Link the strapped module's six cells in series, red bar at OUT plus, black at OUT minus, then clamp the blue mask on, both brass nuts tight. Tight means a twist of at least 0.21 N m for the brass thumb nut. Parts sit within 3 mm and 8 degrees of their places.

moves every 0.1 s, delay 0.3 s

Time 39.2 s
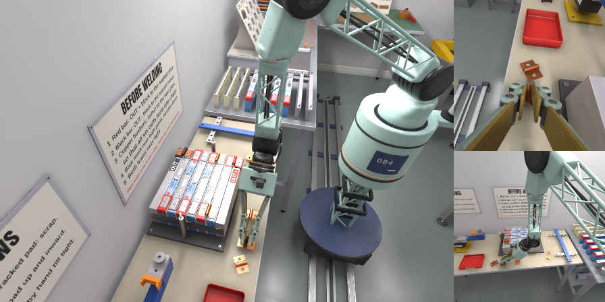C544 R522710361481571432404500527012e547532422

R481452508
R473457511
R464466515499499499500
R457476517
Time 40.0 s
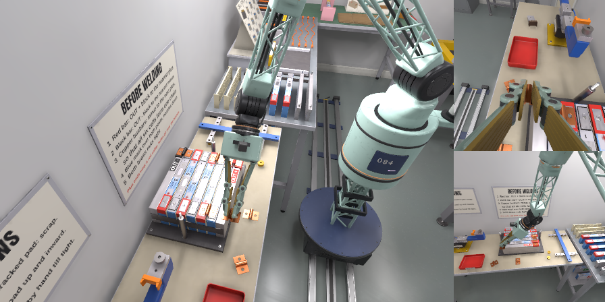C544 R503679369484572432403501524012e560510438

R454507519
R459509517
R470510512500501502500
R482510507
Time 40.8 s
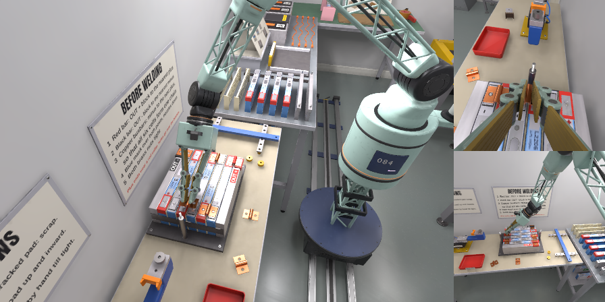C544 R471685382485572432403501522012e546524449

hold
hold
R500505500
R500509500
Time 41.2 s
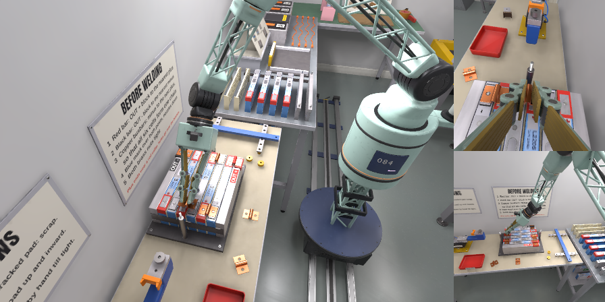C544 R471685382484572432403500523012e546524448

R500511500
R500509500
R500508500
R500507500500500500520
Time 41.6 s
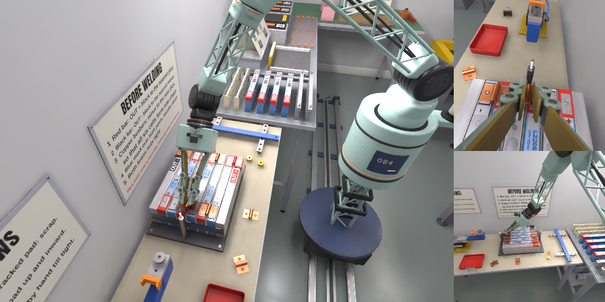C544 R471688382484572432403500523012e545526448

hold
hold
hold
hold
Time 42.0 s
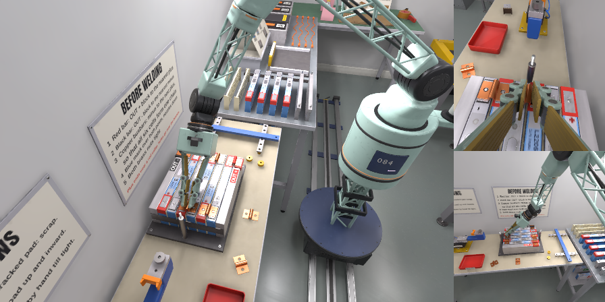C544 R471690382484571432403500523018e544528448

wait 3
R500492500
R501484500
R505476501500500502500
R512474502499500503500
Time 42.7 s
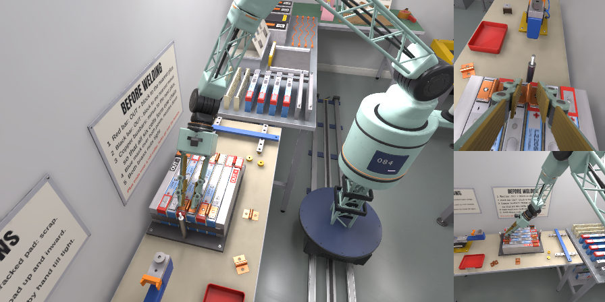C544 R471690382484571432403500523032e544527448

R527476505498500502500
R541480508498500501500
R550486510
R553492510499499499500
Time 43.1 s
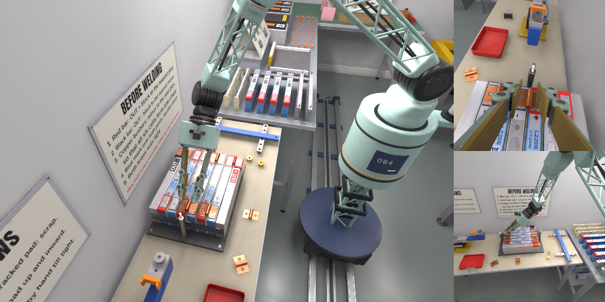C544 R475680383481570431403497523032e551518450

R554497511
R554500510499499497500
R554505510500499496500
R551513510
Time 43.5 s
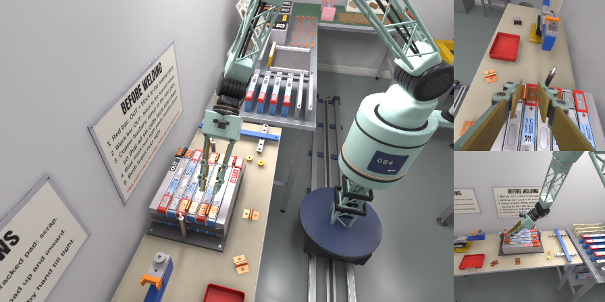C544 R498675388479569430403496525032e560507452

R545525509501498496500
R539536507501498496500
R528546505502498496500
R518551503
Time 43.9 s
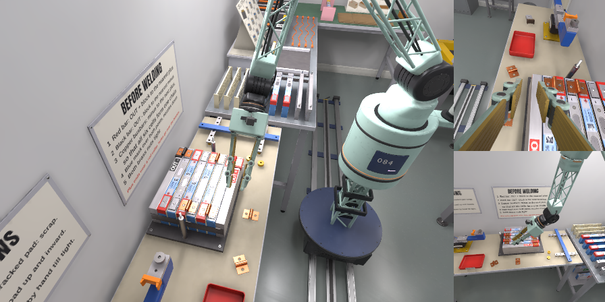C544 R517678392480569431403498526032e561506454

R509551501502498498500
R504548501503499499500
R502536501503499500500
R501524501
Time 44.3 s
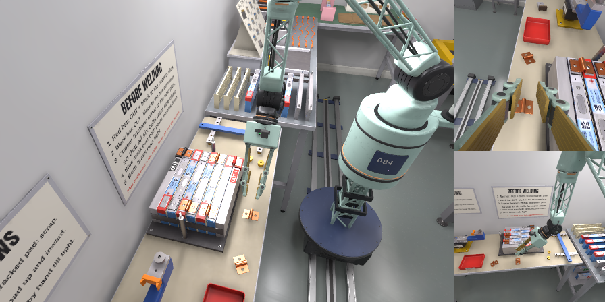C544 R528697394483571431403501524032e548522452

R500511501502500500500
hold
hold
hold
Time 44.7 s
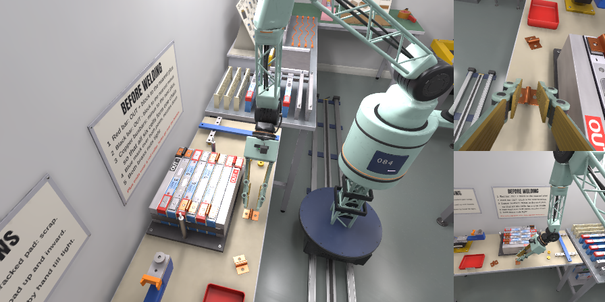C544 R528711394484572433403500523032e541532451

R499504497
R499508494
R499511493
R499512494
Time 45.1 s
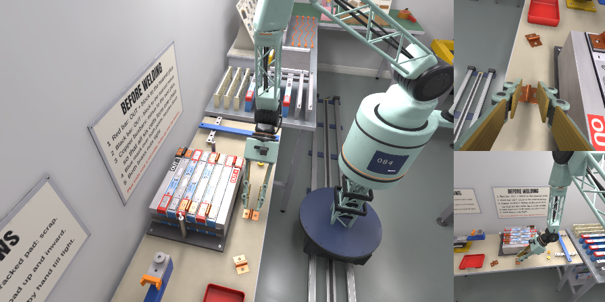C544 R528711394484573433403500523032e541532450

R499511496
R499509498
R500504500
hold
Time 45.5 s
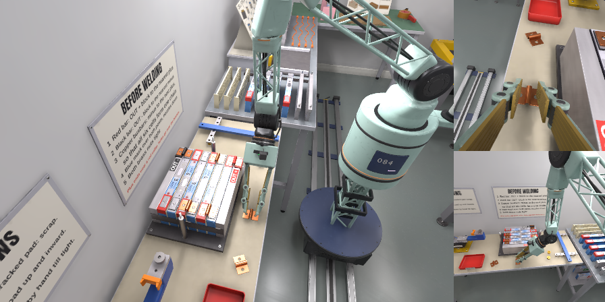C544 R528716391485573434403500523032e539537447

hold
R500500500500500500468
hold
hold
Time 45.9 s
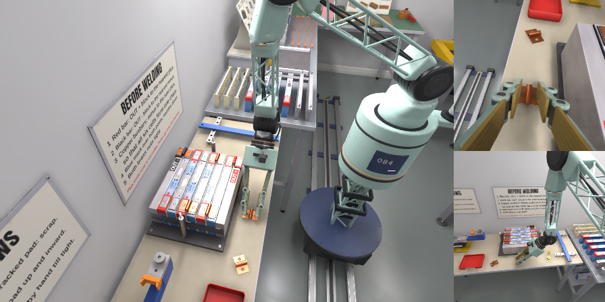C544 R528717391484573434403500523032e538538447

hold
hold
hold
hold
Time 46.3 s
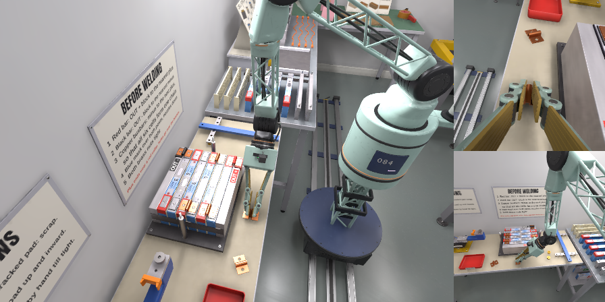C544 R527717391484573434403500523012e538538447

hold
R500492500
R500483500
R500469501
R497459503
R494452507
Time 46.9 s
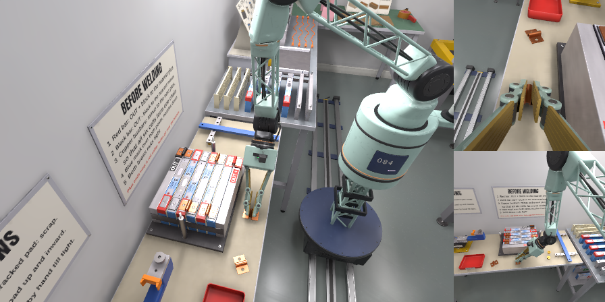C544 R527716391484573433403500523012e540535447

R491451510
R485454515
R480458521
R474465527
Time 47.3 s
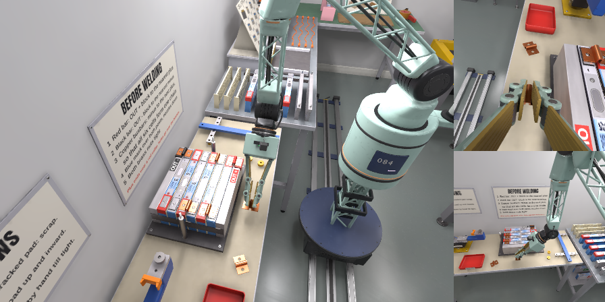C544 R526698393484573434403500524012e552516451

R470472531
R467480534
R466487536
R464493537
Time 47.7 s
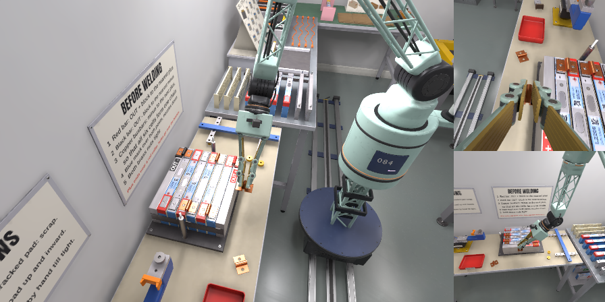C544 R517681402485573434403500523012e561505462

R464497538
R464500538
R464502537
R464503537
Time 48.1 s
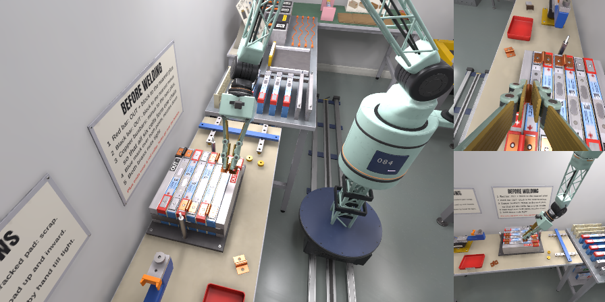C544 R502676418486573433402501522012e560506474

R465506537
R467511534
R472515529
R481516519
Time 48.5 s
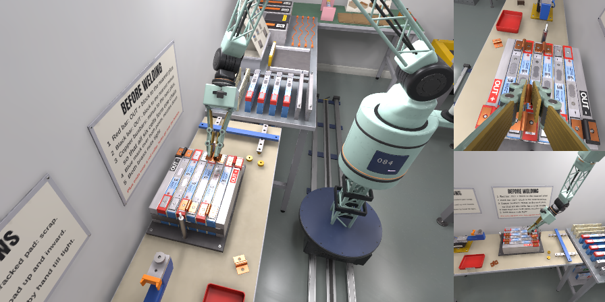C544 R485678436486573433402501522012e555513484

R491514509
R497508502
hold
hold
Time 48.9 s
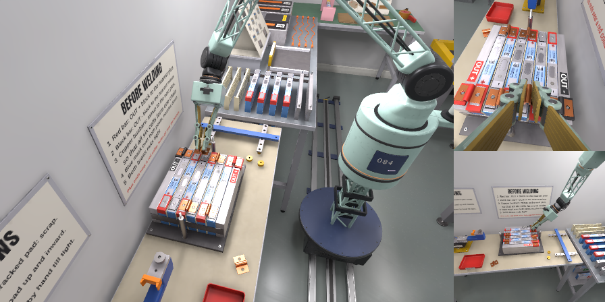C544 R477683445486573433402501522012e549521491

R500500499
hold
hold
R500505500
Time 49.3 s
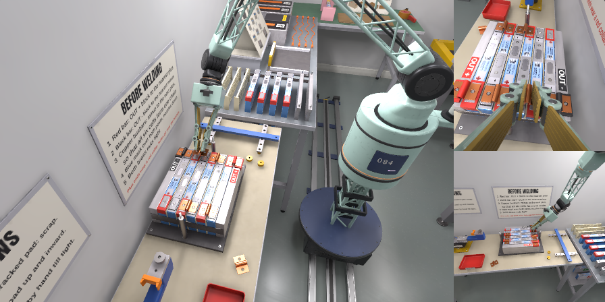C544 R477685445484573434403500523012e549521490

R500509500
R499511500
R499509501
R500507501
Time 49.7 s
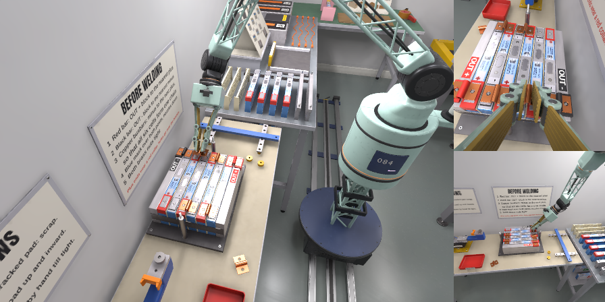C544 R477686445484573434403500523012e548523490

R500506500501501500520
R501504500
R501502499500500500500
hold
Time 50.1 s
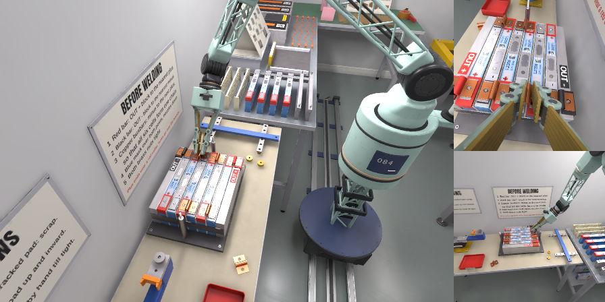C544 R476690445484573434403500523014e546525491

hold
hold
R500492500
R500484499501499500500
